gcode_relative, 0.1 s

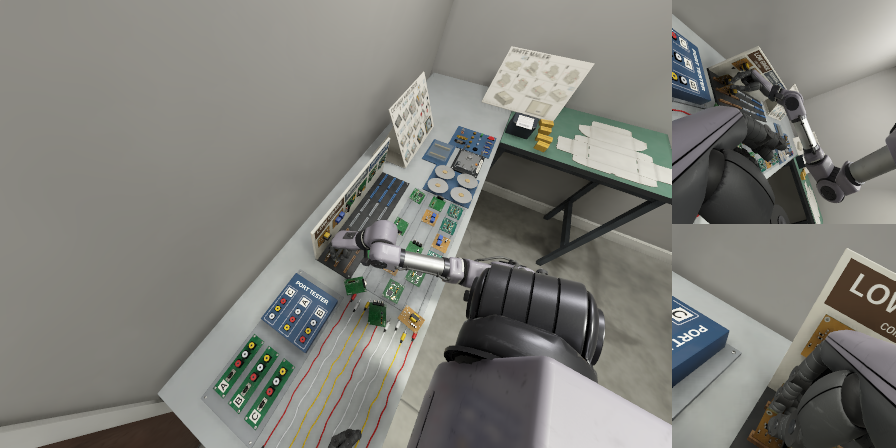R 374 -343 61, 7 21 -97, 99 9 9, 0, tips 15 42 124, 21 53 126, 5 52 125, -12 43 55, -28 40 51. L 65 53 235, -60 -77 22, -75 64 19, 96, tips 15 12 123, 26 -105 124, 5 -106 125, -16 -106 122, -40 -102 103. Base. Head -57 57. Camera 198 -59 805, 29 -46 -84, -84 -54 0

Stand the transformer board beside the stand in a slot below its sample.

T1 G91 G1 X-0.8 Y-1.0 Z-2.3 A2.2 B0.2 C0.1 S0.0
